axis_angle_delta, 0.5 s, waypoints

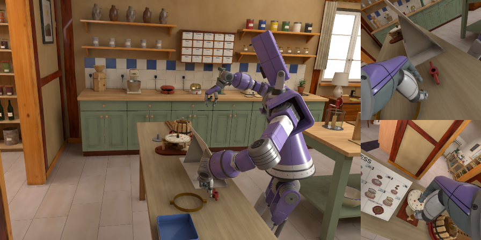R 371 -398 373, 0 0 -100, 97 26 0, 13, tips 15 27 124, 15 66 125, 7 44 74, -10 40 66. L 327 214 61, -20 -7 -98, -32 95 0, 15, tips 15 -25 124, 15 -68 126, 6 -43 74, -10 -41 66. Base. Camera 319 1447 779, 13 -95 -27, -99 -15 5

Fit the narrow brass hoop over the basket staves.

right position: 0.0 0.0 0.0; gripper: 1.2; thumb: 0.0 0.0 0.0; index: 0.0 0.0 0.0; middle: 0.0 0.0 0.0; ring: 0.0 0.0 0.0
left position: 1.9 -0.2 -3.7; rotation: 0.09 0.01 -1.00 2.0; gripper: 1.6; thumb: 0.0 0.1 0.0; index: 0.0 0.0 0.1; middle: 0.0 0.0 0.0; ring: 0.0 0.0 0.0
